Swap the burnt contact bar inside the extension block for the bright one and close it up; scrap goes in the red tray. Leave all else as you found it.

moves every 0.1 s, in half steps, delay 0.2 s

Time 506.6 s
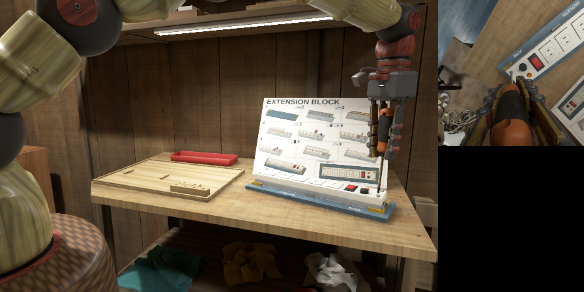C512 R594543425500600500455499590027e497453388

R493494503498384500500
R491496502498386500500
R491496502500386500500
R491496502500384500500
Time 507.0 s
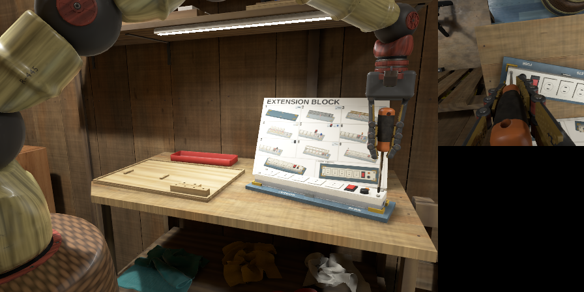C512 R593543426500600500403500524027e496453389

R492494500500384500500
R492496498500386500500
R493496496500394500500
R494496499500432500500
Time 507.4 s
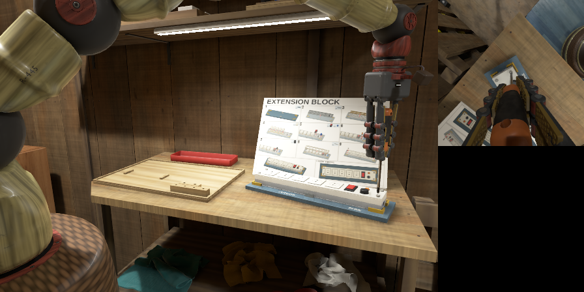C512 R592543426499600500413499451027e496452389

hold
hold
R496496499
hold
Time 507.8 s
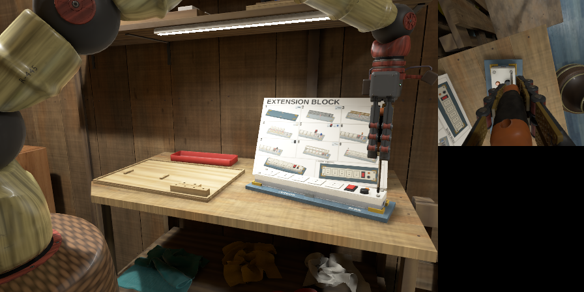C512 R592543426499600500439499421027e496452389

R497504497
R498512498500506498500
R500510500500546500500
R500502500500592500500
R502502500500612500500
R502502500500616500500
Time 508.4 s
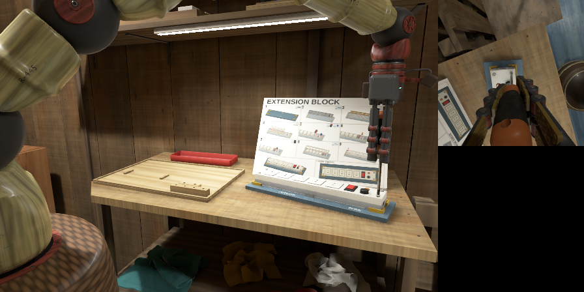C512 R593544426499600500422500437027e496453389

R502502498500618500500
R500502498500618500500
R501502496500616498500
R499502496500616498500
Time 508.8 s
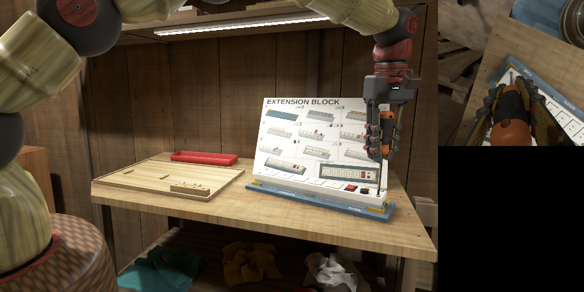C512 R593545426499600500400499508027e497454389

R499502494500618498500
R499502494500618500500
R497502493500618500500
R495502495500616498500
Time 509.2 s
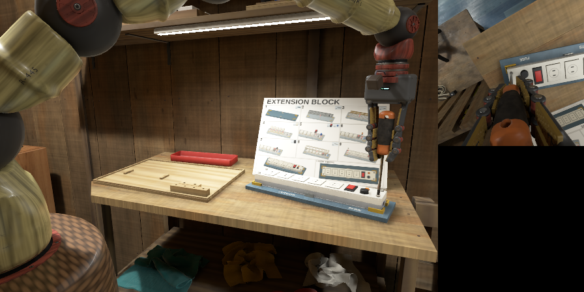C512 R594545425500600500451500587027e497454388

R495502495500616498500
R495502495500618498500
R495502497500618500500
R493502496500618500500
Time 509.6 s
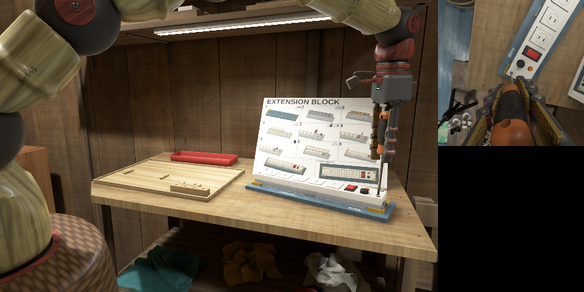C512 R594545424500600500524500597027e497453388

R492502498500616498500
R492502498500616498500
R492502498500618500500
R494502501500618500500
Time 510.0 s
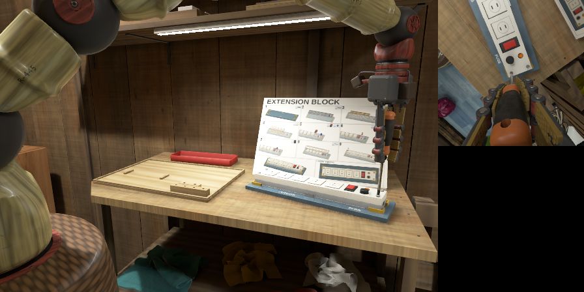C512 R593545423500600500594500534027e496452388

R494502501500618500500
R493500503500608498500
R494492501500564498500
R496484499498510500500
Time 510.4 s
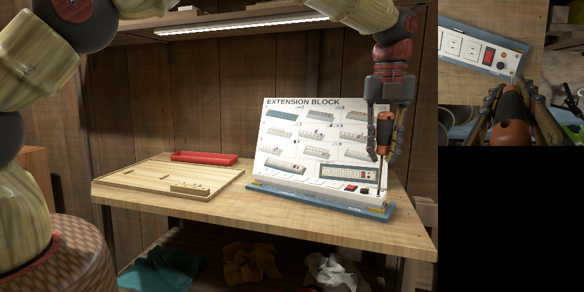C512 R592545424499600500587500450027e496452388

R498484498498450500500
R498490498500408500500
R499494496500390500500
R501494496500386500500
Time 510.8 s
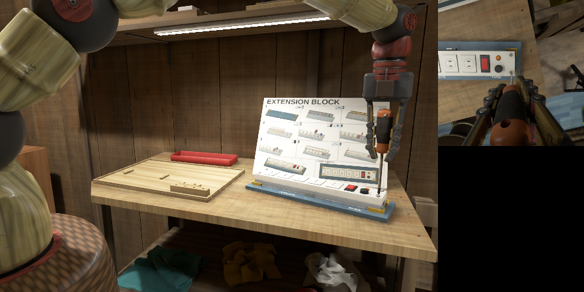C512 R592543424500600499591500458027e495451388

R502494498500386500500
R502496500500386500500
R502496500500384500500
R500496500500384500500
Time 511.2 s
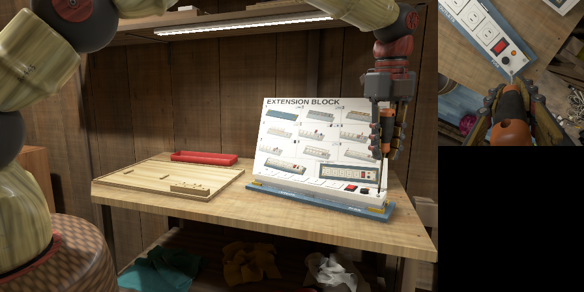C512 R593543423500600500592500540027e496452388

R500494502500386500500
R499496504500386500500
R499496504500386500500
R497496503500384498500
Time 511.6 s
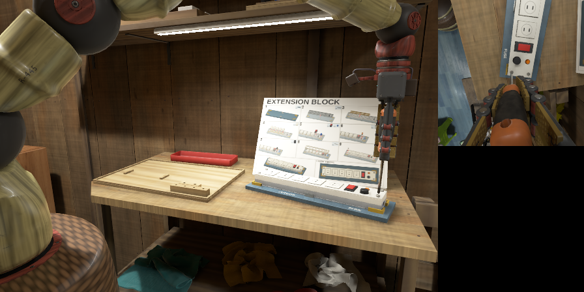C512 R594543424500600500539500592027e496452388

R497494503500384498500
R495494505498386500500
R495496505498386500500
R495498505500384500500
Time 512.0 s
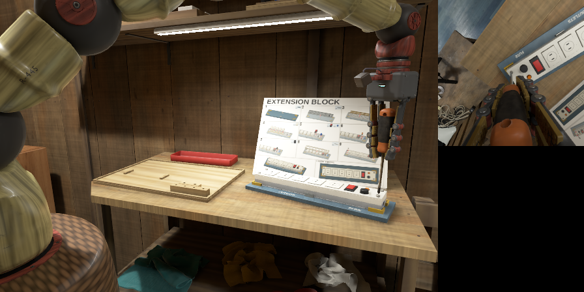C512 R594543425500600501446499584027e497453388

R493496503500384500500
R492494500500386500500
R492494500500386500500
R492496500500386500500
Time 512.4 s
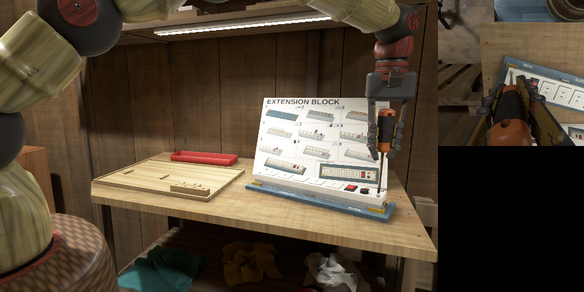C512 R594543426499600500401499513027e496453389

R492496500500384500500
R492496498500392498500
R494496499500434498500
R494496499500476500500
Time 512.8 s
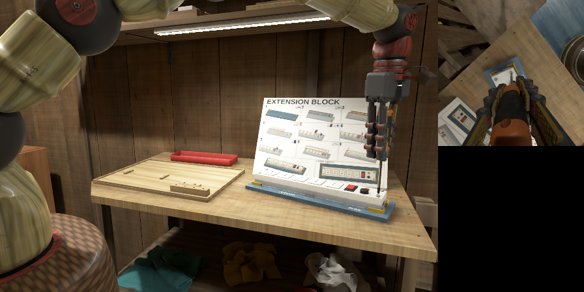C512 R593543426499600500425499434027e496452389

hold
hold
hold
hold
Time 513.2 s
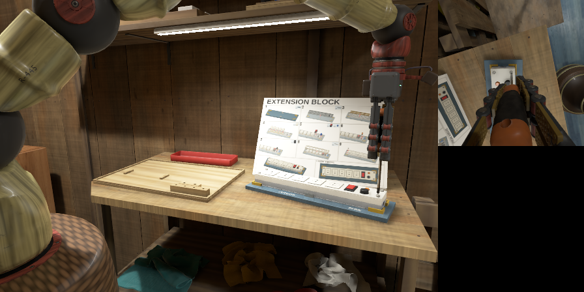C512 R592543426499600500440500420027e496452389

R496502499
R498510498500508500500
R500510500500548500500
R500502500500592500500
R500502500500612500500
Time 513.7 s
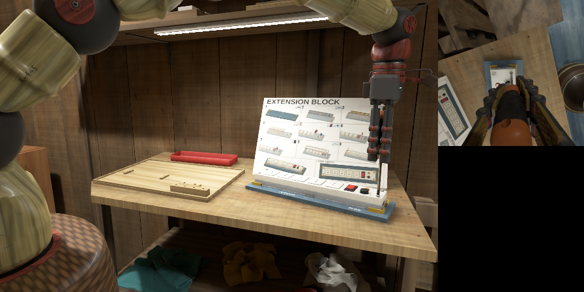C512 R593545426499600500428500430027e496453389

R500502500500616500500
R502502498500616500500
R500500498500616500500
R501500496500618500500
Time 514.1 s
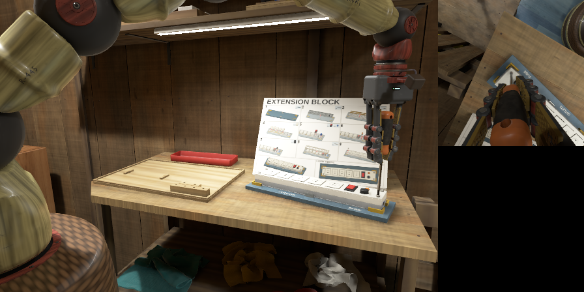C512 R593545426500600500400500497027e497453389

R499502496500618500500
R499500496500616498500
R497500495500616498500
R497500495500618500500
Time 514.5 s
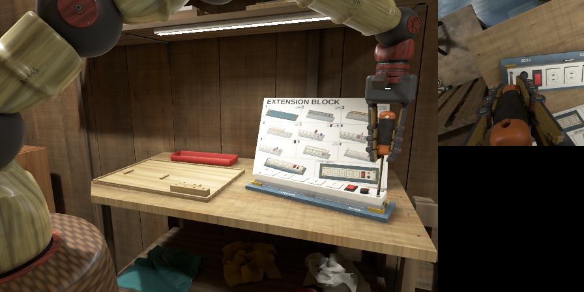C512 R594545425500600500441500581027e497454389

R497502495500618500500
R497500495500616500500
R495500495500616498500
R493500494500618498500
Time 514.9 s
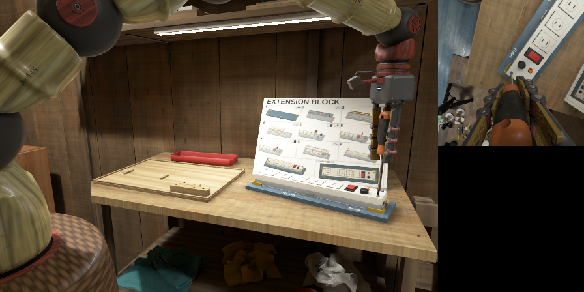C512 R594545424500600500514500599027e497454388

R493500496500618498500
R495502497500618498500
R494502499500616498500
R494502499500616498500
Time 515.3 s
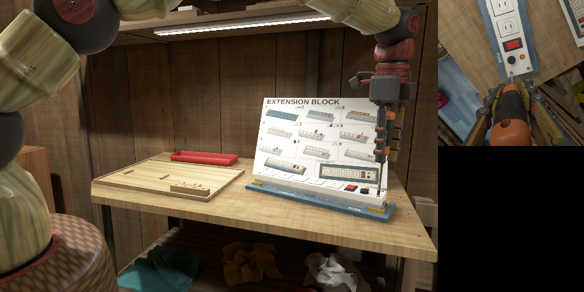C512 R593545423500600500590500544027e496453388

R494500501500618498500
R494502501500618500500
R494500501500608500500
R496492501498564498500
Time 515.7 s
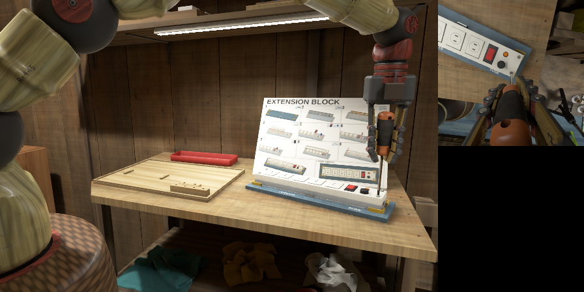C512 R592545424499600500591500459027e496452388

R496484499498510498500
R498484498498452498500
R499488496500408500500
R499494496500388500500
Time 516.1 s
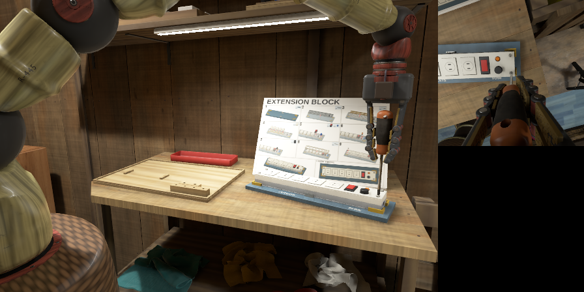C512 R592543424500600499586499449027e495451388

R502496498500386500500
R502496500500386500500
R500496500500386500500
R500494500500386500500
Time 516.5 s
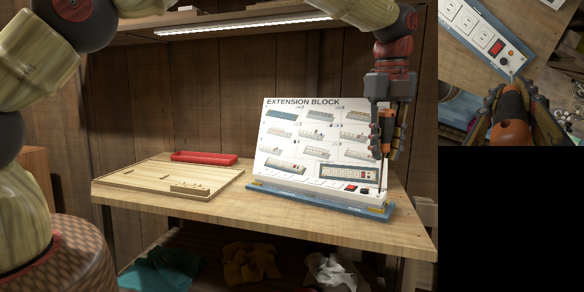C512 R593543423500600500595500530027e496452388

R500494500500386500500
R500496502500384500500
R499496504500384500500
R499496504498386498500
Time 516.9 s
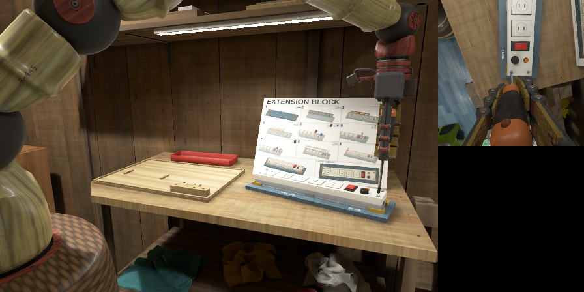C512 R594543424500600500539500592027e496452388

R497496503498386498500
R495494503500384500500
R495494503500384500500
R495496503500386500500
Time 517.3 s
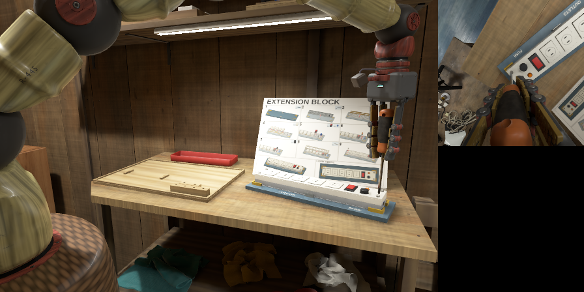C512 R594543425500600500465500594027e496453388

R495496505500386500500
R493496503498386500500
R492496500498384500500
R492496500500384500500
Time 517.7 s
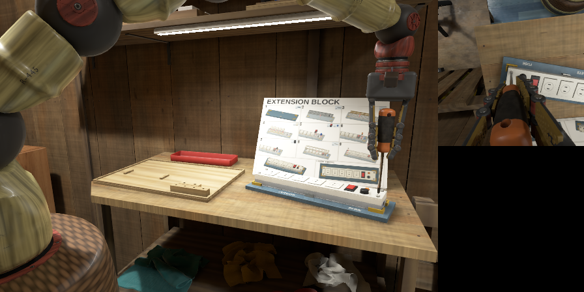C512 R594543425499600500403499524027e497453389

R492494500500386500500
R492496498500386500500
R492496498500392500500
R494496499500432500500
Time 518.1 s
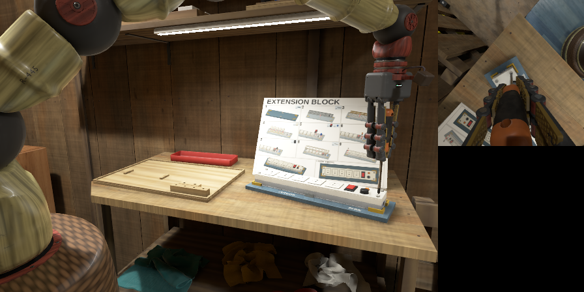C512 R593543425499600500413499451027e496453389

hold
hold
hold
R496496499500498500500
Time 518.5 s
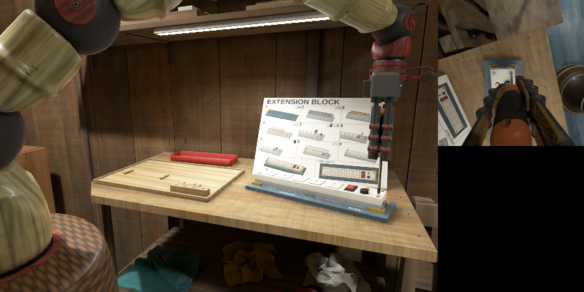C512 R592543425499600500439499421027e496452389

hold
R496504499
R498510502500508498500
R498508502500544498500
R500502500500584500500
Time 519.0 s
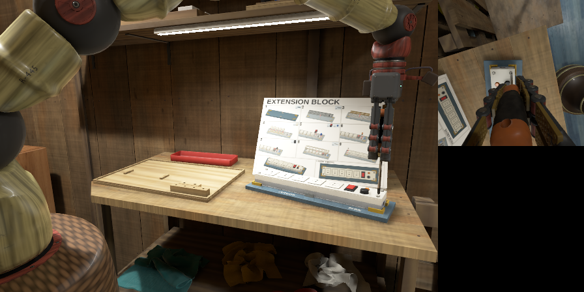C512 R592544425499600500439499420027e496452389

R500500500500604500500
R502500500500608500500
R500500500500606500500
R500500498502606500500
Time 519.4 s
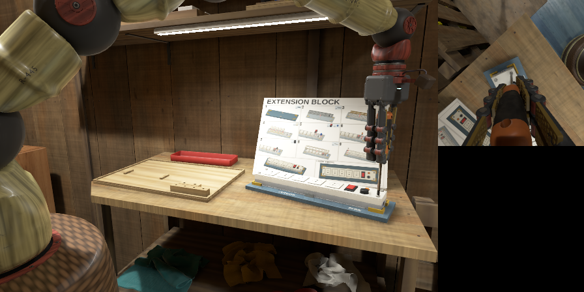C512 R593545426500600500405500470027e497453389

R500500498502608498500
R500500498500608498500
R500500498500606500500
R499500496502606500500
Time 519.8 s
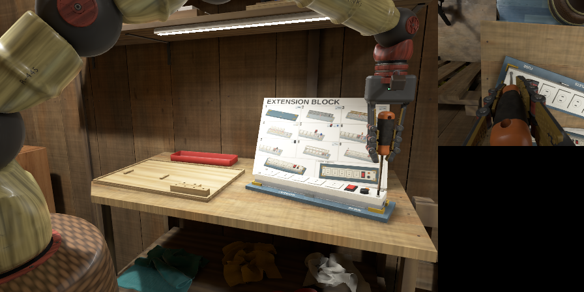C512 R594545425500600500408499538027e497454389

R499500496502608498500
R497500495500608498500
R497500495500606498500
R497500495500606498500
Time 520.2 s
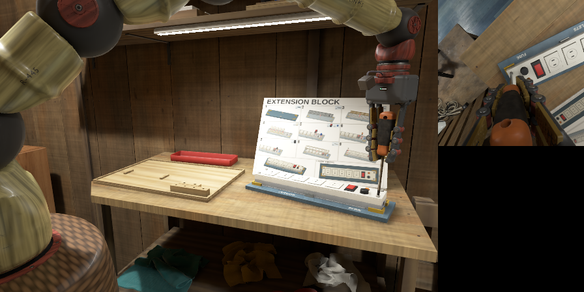C512 R594545425499600500473500596027e497454389

R495500495500608498500
R495500497500608498500
R495500497500608498500
R495500497500608498500
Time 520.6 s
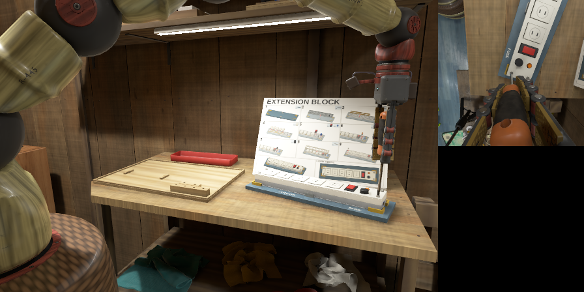C512 R594545424500600500550500587027e497453388

R494500499500606498500
R494500499500606498500
R494500499500608498500
R494500501500608498500
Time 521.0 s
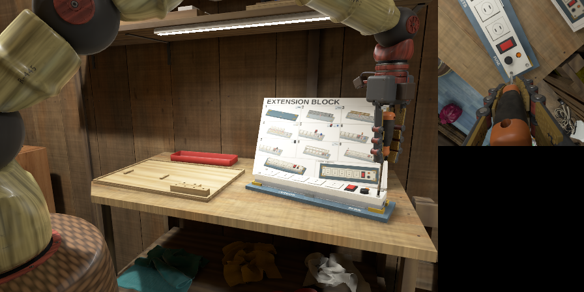C512 R593545424500600500594500535027e496453388

R494500501500608498500
R496502501500600498500
R496502501500562500500
R498500500498524500500
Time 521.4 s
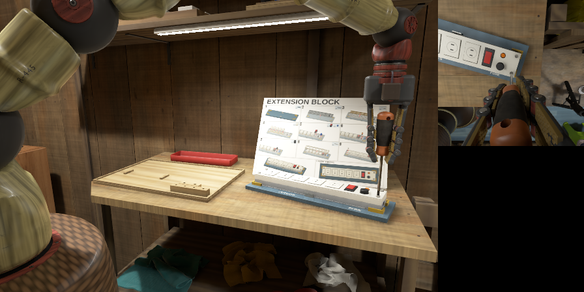C512 R592545424500600500586500449027e496452388

R496496499500486500500
hold
hold
R496496499
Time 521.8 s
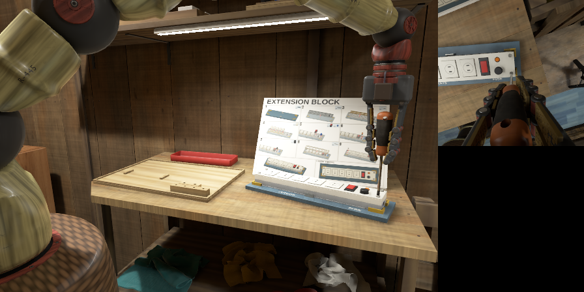C512 R592545424499600500580501440027e496452388

hold
R496498499500524500500
R496500501500570500500
R495500503500576500500
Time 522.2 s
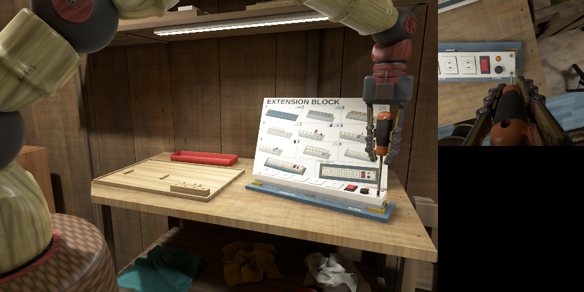C512 R592545424499600500579500439027e496452388

R496500501500542500500
hold
R496500499500504500500
hold
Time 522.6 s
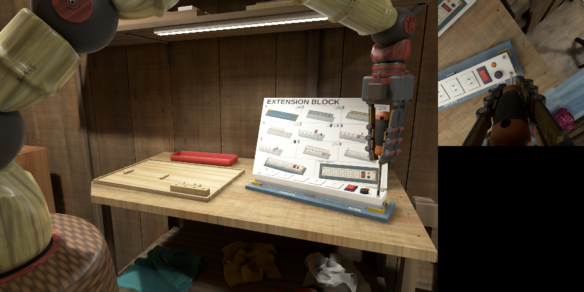C512 R592545424500600500550500413027e496452388

hold
R496500499500488500500
R496500499500474500500
R496500499500480500500
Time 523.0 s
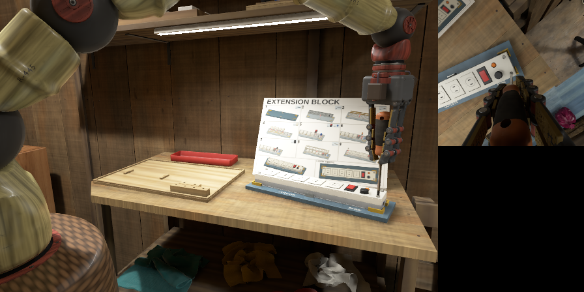C512 R592545424500600500550500413027e496452388

R496500499500492500500
hold
hold
R496494499
